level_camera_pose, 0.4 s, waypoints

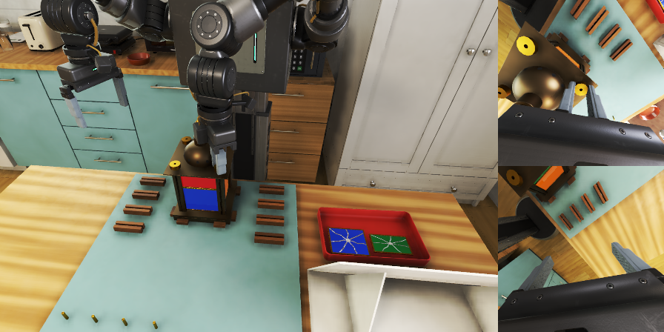R -344 337 624, 0 100 0, -49 0 -87, 110. L -66 418 521, 0 100 0, 40 0 -92, 22. Base. Camera 610, 0 63 78, 100 -1 0
R414584406500600500451500413110 L484604380500600500540500408022 B500500500

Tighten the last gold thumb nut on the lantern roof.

L484604380499600500453500412013
